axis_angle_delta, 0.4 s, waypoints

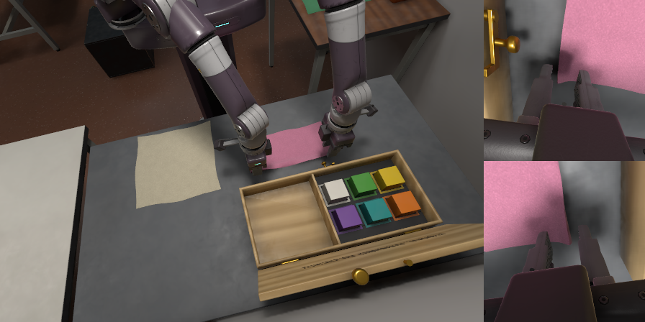R 514 71 819, 0 0 -100, 100 -4 0, 32. L 515 303 819, 0 1 -100, -100 3 0, 28. Base. Camera 837 27 1475, -47 1 -88, 21 97 -10

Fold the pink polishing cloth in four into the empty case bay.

right position: -1.6 -6.9 3.6; rotation: 0.07 0.08 0.99 5.2; gripper: 4.4
left position: -0.9 -1.9 2.7; rotation: 0.03 0.01 1.00 14.6; gripper: 3.1
base: 0.0 0.0 0.0
